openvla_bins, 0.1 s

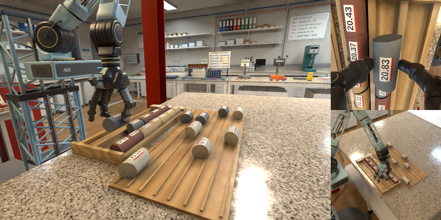R -174 24 657, 4 97 26, -90 -7 42, 39, tips 0 -32 176, 30 95 176, 0 30 178, -30 98 175. Base. Camera 301, -3 -96 -27

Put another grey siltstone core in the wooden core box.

128 128 128 128 128 128 41 128 128 128 128 128 128 128 128 128 128 128 128 128 128 128
